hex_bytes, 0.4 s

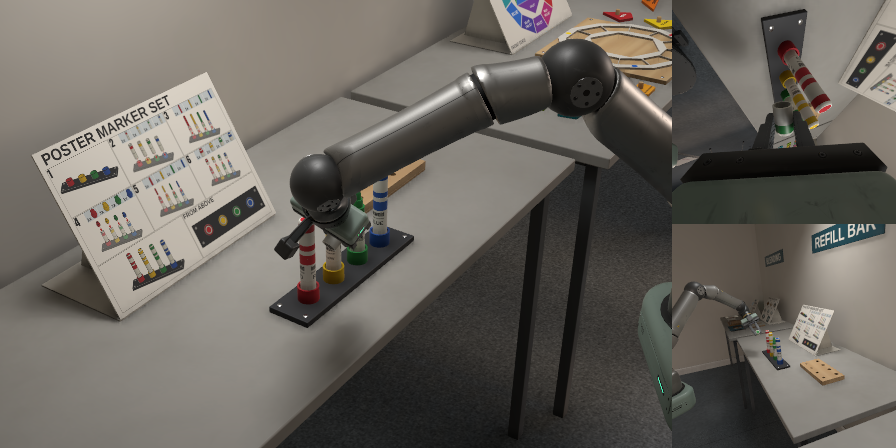R -7 770 1284, 11 75 66, -80 -32 50, 25. Base. Camera 1712, -1 51 86, 100 1 0

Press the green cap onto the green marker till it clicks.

6338E48075D35E85D2FFF800800800
